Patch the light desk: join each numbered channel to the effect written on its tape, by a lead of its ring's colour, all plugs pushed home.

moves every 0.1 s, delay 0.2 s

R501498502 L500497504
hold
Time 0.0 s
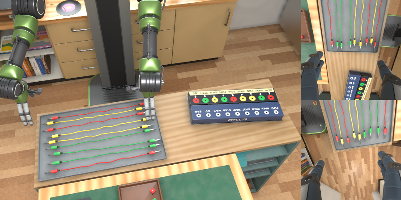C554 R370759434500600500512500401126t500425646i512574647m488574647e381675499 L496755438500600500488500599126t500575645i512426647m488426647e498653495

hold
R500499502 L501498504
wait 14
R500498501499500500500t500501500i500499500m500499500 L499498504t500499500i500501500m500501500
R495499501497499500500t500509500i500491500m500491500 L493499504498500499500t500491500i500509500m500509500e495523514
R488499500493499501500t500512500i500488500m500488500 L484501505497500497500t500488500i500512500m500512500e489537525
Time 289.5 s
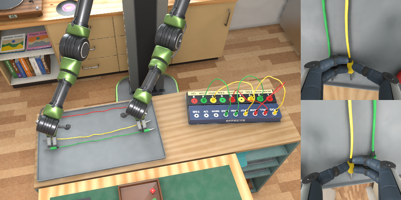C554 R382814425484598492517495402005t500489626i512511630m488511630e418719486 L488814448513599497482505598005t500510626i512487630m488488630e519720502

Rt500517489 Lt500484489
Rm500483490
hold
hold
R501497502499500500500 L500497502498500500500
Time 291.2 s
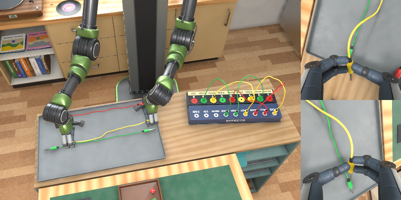C554 R412802414513593464502464407004t500490626i512511631m488511631e426734501 L497797441487596476454515587004t500509625i512488630m488488630e536740521

R580475498491504470500 L553441511485482526500
R579473504493503470500 L556439515484482524500
R577471511494503470500 L558439519483483523500
R574469517496502469500 L560440522481483521500
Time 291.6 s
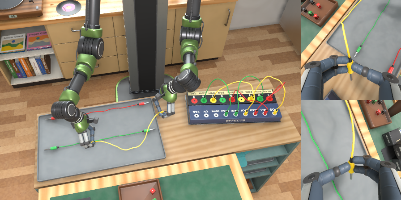C554 R437795411537581454485456411004t500491626i512511631m488511631e430738505 L511780442467585460434510575004t500509625i512488630m488488630e547747534

R572466523497501469500 L561442525479483520500
R570463528499500469500 L561445527478483518500
R568461532500499469500 L562449528478484517500
R566459536502498470500 L562453529477484515500
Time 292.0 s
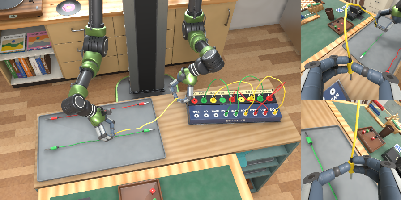C554 R460785415559563449469459414004t500491626i512511631m488511631e434742513 L529761448459567438420506560004t500509625i512488630m488488630e552751551

R563457538502497470500 L562456530476484513500
R561456541503496471500 L561459531476484511500
R559455543504495472500 L560461531476485510500
R556456543505494473500 L559464530477485508500
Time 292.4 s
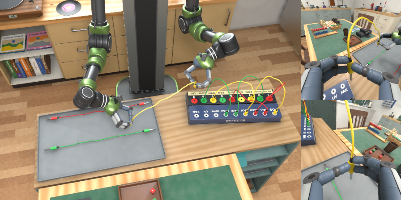C554 R481772426576543451460472413004t500491626i512511631m488511631e438747523 L548746456462543418410505544004t500509625i512488630m488488630e550752565

R551458541505494475500 L555467528478486507500
R541465534504494480500 L546474523482489505500
R530473525503495485500 L534481518486492503500
R518484516502497490500 L521488511
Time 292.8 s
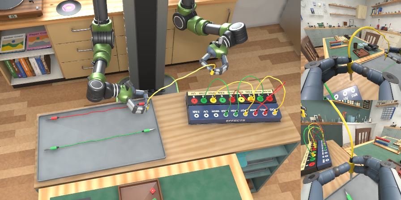C554 R498759439587523457459488410004t500491626i512511631m488511631e441749532 L566735465472519406404505529004t500509625i512488630m488488630e544751572

Rt500514491i500485491m500485491 L510494506
R503497504t500512493i500487493m500487492
L501499501499499500500
R500499501
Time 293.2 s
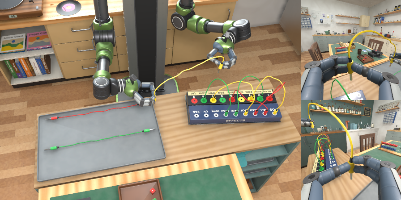C554 R504753444591514461461494408004t500490626i512511631m488511631e442750535 L573731468477509403403506524004t500509625i512488630m488488630e541751573

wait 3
R499500501 L499500501
R498500500
hold
hold
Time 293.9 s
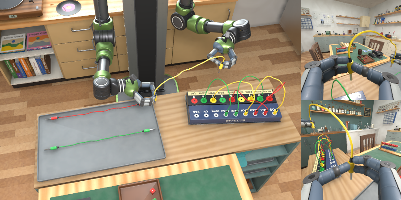C554 R504753444591514461461494408004t500490626i512511631m488511631e442750535 L573731468478509403403506523004t500509625i512488630m488488630e541751573

hold
hold
B500501504
B500503516
B500506534
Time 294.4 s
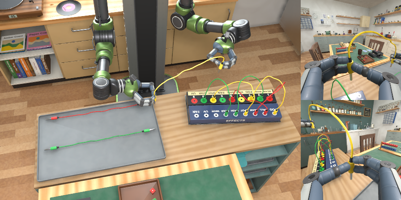C554 R504753443591514461461494408004t500490626i512511631m488511631e442750535 L573731468478509403403506523004t500509625i512488630m488488630e541751573

B500508551
B500510563
B500511568
B500511566
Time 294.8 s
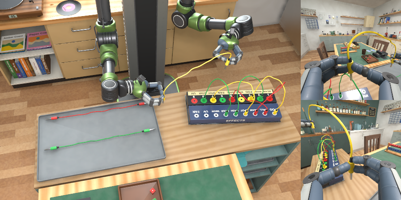C554 R517753445594514469469494405004t500490626i512511631m488511631e448750531 L583731475486509401401506514004t500509625i512488630m488488630e543751577

L499499501 B500510558
B500508545
B500505528
hold
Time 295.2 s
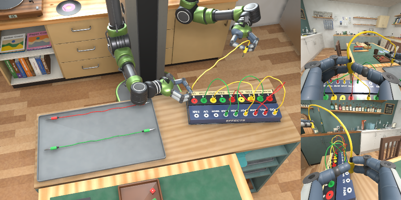C554 R546753452598514486487494401004t500490626i512511631m488511631e462750524 L606731494505509400400506496004t500509625i512488630m488488630e547751587

hold
hold
hold
hold
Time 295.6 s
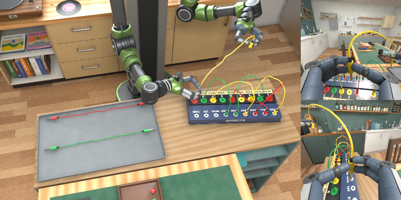C554 R554753455599514491492494400004t500490626i512511631m488511631e466750523 L611731500509509401401506491004t500509625i512488630m488488630e548751590

hold
R502506501 L500504501
R503515501499500500500 L499511501500500499500
R506531501498499500500 L499522501
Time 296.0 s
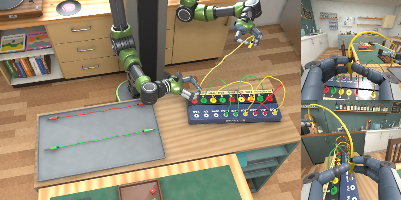C554 R553753455599514491492494400004t500490626i512511631m488511631e465750523 L611731500509509401401506491004t500509625i512488630m488488630e548751590

R510544502497499500500 L500533502501500498500
R517553502497499500500 L500542502501500497500
R524555502497499500500 L501548502502500496500
R534548500497500500500t500513492i500486492m500486492 L501550502
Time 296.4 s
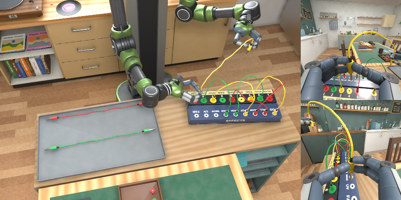C554 R555761455599514492492493401004t500490626i512511631m488511631e466750522 L611736500509509401401507491004t500509625i512488630m488488630e547751590

R542539499t500515490i500485491m500485491 L501551502502500496500
R547530498t500517488i500483489m500483489 L500549502
R547525498499500501500t500517487i500482488m500482488 L500546502502499497500
R540522498 L499537502
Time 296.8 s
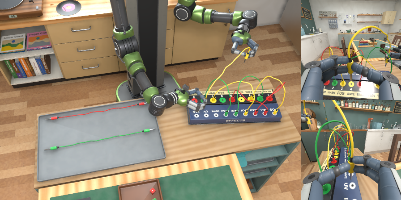C554 R564776455599513492493490401004t500490626i512511631m488511631e470748517 L612751500510510401401511491004t500509625i512488630m488488630e545750591

R530521499t500517487 L499528502501500498500
R519518500 L499517502
R510514500
R505509500t500515490i500485490m500485490
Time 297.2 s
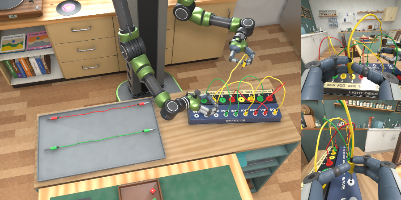C554 R578784454599513492493489401004t500491626i512511631m488511631e478745510 L612764500511511401401514491004t500509625i512488630m488488630e544750591

Rt500512493i500487492m500487492
hold
hold
hold
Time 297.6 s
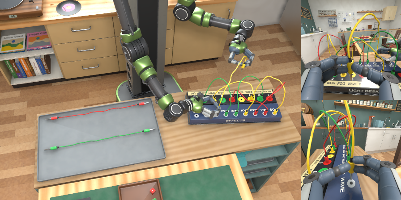C554 R580788454599513492493489401004t500491626i512511631m488511631e480743507 L612766501510511401401514491004t500509625i512488630m488488630e544750591

R499500501
R499502500
R498505500
R498507500500500501500
R498508500
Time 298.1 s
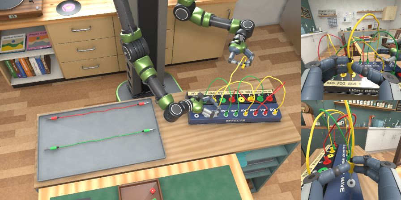C554 R580788454599514492493489401004t500490626i512511631m488511631e481743507 L612766501510511401401514491004t500509625i512488630m488488630e544750591

R498508501
R499507501
R499505501
hold
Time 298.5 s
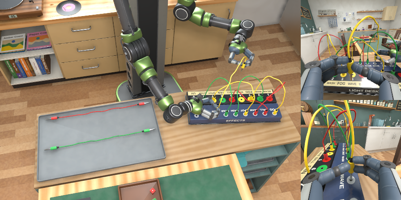C554 R580791454599514492493489401004t500490626i512511631m488511631e481743506 L612766501510511401401514491004t500509625i512488630m488488630e544750591

hold
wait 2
R499501500
R499504500
R499507500
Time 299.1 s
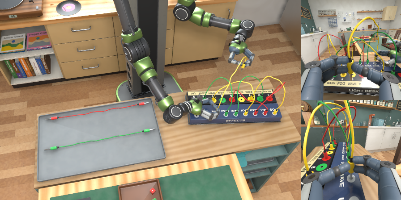C554 R580792454599514492493489401004t500490626i512511631m488511631e482742505 L612766501510511401401514491004t500509625i512488630m488488630e544750591

R499510501
R500512501
R499514502
R499517502t500514491i500485491m500485491
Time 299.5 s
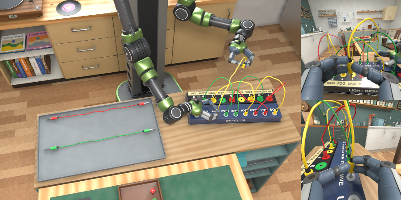C554 R580794454599514492493489401004t500490626i512511631m488511631e482741504 L612766501510511401401514491004t500509625i512488630m488488630e544750591

R499516502t500516489i500484490m500484490
R498517503t500517487i500482488m500482488
R498517503
Rt500517487
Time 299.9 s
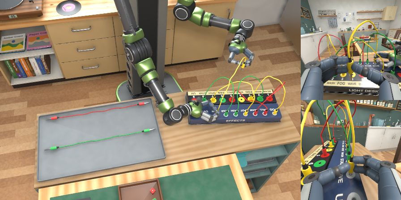C554 R580796453599513492493489401004t500491626i512511631m488511631e484739501 L611766501510511401401514491004t500509625i512488630m488488630e544750591

hold
hold
hold
hold
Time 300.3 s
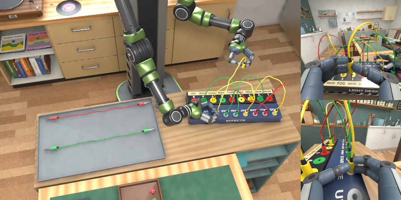C554 R580799454599514492493489401004t500491626i512511631m488511631e486738498 L612766501510511401401514491004t500509625i512488630m488488630e544750591

R499504502t500515490i500484490m500484490
R499502502t500506497i500493495m500493495
R500499502t500494502i500504499m500504499
R500498502t500489504i500507500m500508500
R500497502t500488504i500508500m500508500
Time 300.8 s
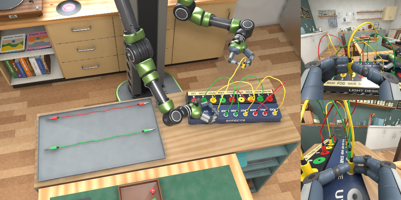C554 R580799454599514492493489401004t500490626i512512631m488512631e486738499 L612766501510511401401514491004t500509625i512488630m488488630e544750591

Ri500507500
R496497501t500497501i500503500m500502500
R491497502
R483497502t500501500i500499500
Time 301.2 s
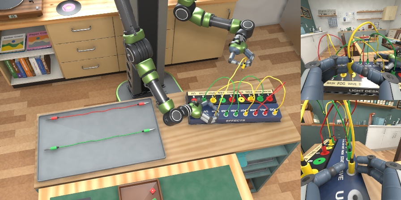C554 R580798454599515492493489401024t500479630i512520630m488519631e485739501 L612766500510511401401514491004t500509625i512488630m488488630e544750591

R475496503
R466493503
R458490504 L499500500
R450488505 L500503496
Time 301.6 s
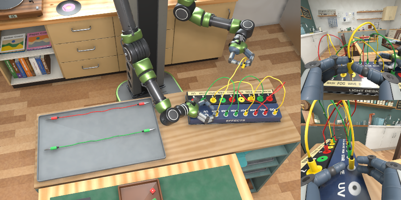C554 R575798454599515492493489401023t500479630i512519630m488519631e482741503 L612766501510511401401514491004t500509625i512488630m488488630e544750591

R445485505 L500508490
R443482505500501499500 L501517479
R444478505500502499500 L502525470
R447471506500505499500 L503532462
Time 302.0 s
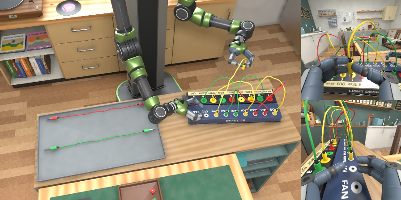C554 R560794455599515492493489401023t500479630i512519630m488519631e472747512 L612767499510511401401514491004t500509625i512488630m488488630e545750591

R451464506500508500500 L503536458
R456459506500511500500 L503536459
R462458506500511500500 L502533463
R470463505500510499500 L502528470
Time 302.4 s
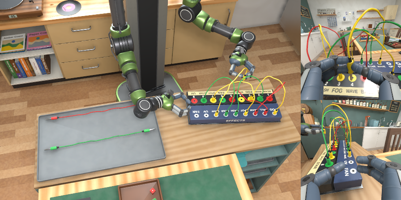C554 R544785456598515486488489401023t500479630i512519630m488519631e464750524 L613777487510511401401514491004t500509625i512488630m488488630e552751589

R478471504500508499500 L501523476
R486482502 L501517483
R493491501 L500512489
L500507494
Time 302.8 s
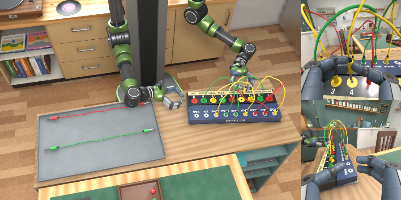C554 R535775457596515476478489403023t500479630i512519630m488519631e460752536 L614786478510511401401514491004t500509625i512488630m488488630e559752585

hold
hold
hold
hold
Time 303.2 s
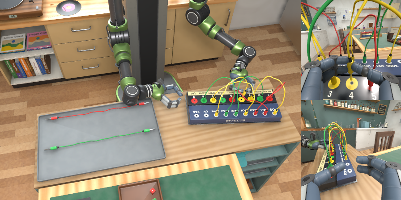C554 R534773457596515475476490403023t500479630i512519630m488519631e459752538 L614788475510511401401514491004t500509625i512488630m488488630e561752583

L500501500
L500503500
L500506500
L499508500
L499509500
L499509501
